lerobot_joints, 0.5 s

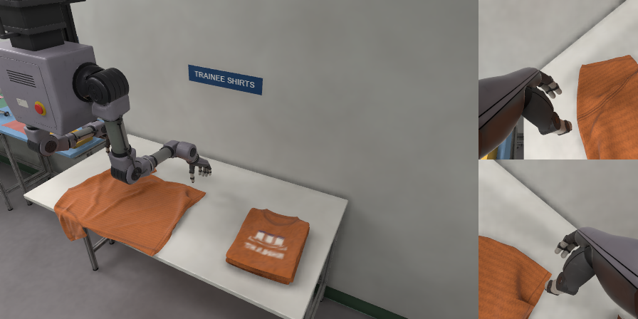R joints 1 -4 84 -5 -52 1, 471 -242 911, -7 -1 -100, 100 0 -7, 59, tips 15 9 124, 24 84 125, 5 84 125, -14 84 122, -36 85 109. L joints -2 5 86 5 -49 -1, 462 304 909, -3 0 -100, -100 0 3, 59, tips 15 -10 125, 24 -84 126, 5 -84 125, -14 -84 122, -36 -84 110. Torso joints 691. Base. Camera -691 -1053 1900, 76 38 -53, 46 -89 2
{"right_j1.pos": 0.9, "right_j2.pos": -4.2, "right_j3.pos": 83.7, "right_j4.pos": -4.9, "right_j5.pos": -51.7, "right_j6.pos": 0.7, "right_grip.pos": 62, "right_thumb_x.pos": 14.5, "right_thumb_y.pos": 9.4, "right_thumb_z.pos": 124.3, "right_index_x.pos": 23.8, "right_index_y.pos": 83.6, "right_index_z.pos": 125.3, "right_middle_x.pos": 5.0, "right_middle_y.pos": 83.8, "right_middle_z.pos": 125.1, "right_ring_x.pos": -14.1, "right_ring_y.pos": 84.0, "right_ring_z.pos": 121.7, "right_little_x.pos": -36.0, "right_little_y.pos": 84.7, "right_little_z.pos": 109.3, "left_j1.pos": -1.7, "left_j2.pos": 4.9, "left_j3.pos": 85.7, "left_j4.pos": 5.4, "left_j5.pos": -49.0, "left_j6.pos": -0.7, "left_grip.pos": 62, "left_thumb_x.pos": 14.9, "left_thumb_y.pos": -9.6, "left_thumb_z.pos": 124.7, "left_index_x.pos": 23.8, "left_index_y.pos": -83.5, "left_index_z.pos": 125.6, "left_middle_x.pos": 5.0, "left_middle_y.pos": -83.8, "left_middle_z.pos": 125.2, "left_ring_x.pos": -14.1, "left_ring_y.pos": -84.3, "left_ring_z.pos": 121.7, "left_little_x.pos": -35.9, "left_little_y.pos": -84.3, "left_little_z.pos": 109.7, "t1.pos": 691.5, "forward.pos": 0.0, "left.pos": 0.0, "turn_left.pos": 0.0}

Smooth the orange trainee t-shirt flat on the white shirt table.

{"right_j1.pos": 0.7, "right_j2.pos": -4.3, "right_j3.pos": 84.9, "right_j4.pos": -4.9, "right_j5.pos": -52.7, "right_j6.pos": 0.6, "right_grip.pos": 62, "right_thumb_x.pos": 14.6, "right_thumb_y.pos": 9.1, "right_thumb_z.pos": 124.3, "right_index_x.pos": 23.5, "right_index_y.pos": 83.5, "right_index_z.pos": 125.3, "right_middle_x.pos": 5.0, "right_middle_y.pos": 83.6, "right_middle_z.pos": 125.1, "right_ring_x.pos": -13.8, "right_ring_y.pos": 83.9, "right_ring_z.pos": 121.7, "right_little_x.pos": -35.5, "right_little_y.pos": 84.7, "right_little_z.pos": 109.3, "left_j1.pos": -1.9, "left_j2.pos": 5.0, "left_j3.pos": 86.9, "left_j4.pos": 5.4, "left_j5.pos": -49.9, "left_j6.pos": -0.6, "left_grip.pos": 62, "left_thumb_x.pos": 15.0, "left_thumb_y.pos": -9.4, "left_thumb_z.pos": 124.7, "left_index_x.pos": 23.6, "left_index_y.pos": -83.7, "left_index_z.pos": 125.6, "left_middle_x.pos": 5.0, "left_middle_y.pos": -83.8, "left_middle_z.pos": 125.2, "left_ring_x.pos": -13.9, "left_ring_y.pos": -83.9, "left_ring_z.pos": 121.7, "left_little_x.pos": -36.2, "left_little_y.pos": -83.8, "left_little_z.pos": 109.7, "t1.pos": 642.3, "forward.pos": -0.1, "left.pos": 0.0, "turn_left.pos": 0.0}
